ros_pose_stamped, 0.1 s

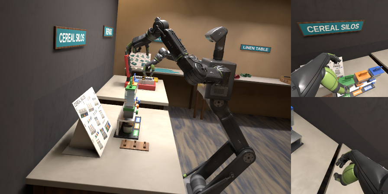R 466 -398 295, -1 0 -100, 100 -6 -1, 22, tips 15 28 124, 24 65 125, 6 66 125, -10 40 66, -22 39 60. L 536 265 513, 0 -60 -80, -100 -1 0, 86, tips 15 3 124, 23 -96 126, 6 -100 125, -10 -40 66, -22 -39 59. Base. Camera 473 1771 605, 0 -97 -22, -99 -2 10
right_pose: {position: {x: 0.4665, y: -0.3982, z: 0.2953}, orientation: {x: -0.726, y: -0.687, z: 0.004, w: 0.001}}
right_gripper: {position: 0.0225}
right_thumb: {thumb_x: 0.0151, thumb_y: 0.0280, thumb_z: 0.1241}
right_index: {index_x: 0.0238, index_y: 0.0653, index_z: 0.1254}
right_middle: {middle_x: 0.0063, middle_y: 0.0657, middle_z: 0.1254}
right_ring: {ring_x: -0.0101, ring_y: 0.0399, ring_z: 0.0661}
right_little: {little_x: -0.0217, little_y: 0.0386, little_z: 0.0597}
left_pose: {position: {x: 0.5359, y: 0.2649, z: 0.5127}, orientation: {x: 0.673, y: -0.669, z: 0.223, w: 0.221}}
left_gripper: {position: 0.0863}
left_thumb: {thumb_x: 0.0150, thumb_y: 0.0033, thumb_z: 0.1243}
left_index: {index_x: 0.0234, index_y: -0.0964, index_z: 0.1257}
left_middle: {middle_x: 0.0061, middle_y: -0.0997, middle_z: 0.1252}
left_ring: {ring_x: -0.0097, ring_y: -0.0398, ring_z: 0.0659}
left_little: {little_x: -0.0216, little_y: -0.0394, little_z: 0.0591}
base: {forward: 0.0000, left: 0.0000, turn_left: 0.000}

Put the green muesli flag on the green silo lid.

right_pose: {position: {x: 0.4667, y: -0.3984, z: 0.2951}, orientation: {x: -0.726, y: -0.687, z: 0.004, w: 0.002}}
right_gripper: {position: 0.0222}
right_thumb: {thumb_x: 0.0154, thumb_y: 0.0276, thumb_z: 0.1243}
right_index: {index_x: 0.0238, index_y: 0.0656, index_z: 0.1255}
right_middle: {middle_x: 0.0063, middle_y: 0.0664, middle_z: 0.1247}
right_ring: {ring_x: -0.0101, ring_y: 0.0400, ring_z: 0.0659}
right_little: {little_x: -0.0215, little_y: 0.0385, little_z: 0.0598}
left_pose: {position: {x: 0.5469, y: 0.2367, z: 0.4724}, orientation: {x: 0.680, y: -0.703, z: 0.145, w: 0.150}}
left_gripper: {position: 0.0658}
left_thumb: {thumb_x: 0.0150, thumb_y: -0.0096, thumb_z: 0.1245}
left_index: {index_x: 0.0234, index_y: -0.0852, index_z: 0.1254}
left_middle: {middle_x: 0.0061, middle_y: -0.0882, middle_z: 0.1252}
left_ring: {ring_x: -0.0097, ring_y: -0.0398, ring_z: 0.0655}
left_little: {little_x: -0.0216, little_y: -0.0387, little_z: 0.0583}
base: {forward: -0.0001, left: 0.0000, turn_left: 0.000}
